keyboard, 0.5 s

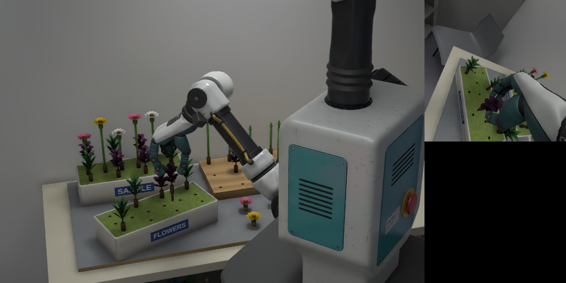R -114 801 1425, 1 100 0, -99 1 13, 26, tips 15 25 124, 23 66 125, 6 65 125, -10 43 56, -22 41 51. Base. Camera 989, -1 46 89, 100 2 0

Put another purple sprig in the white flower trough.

> a43 f14 s32 q3 x15
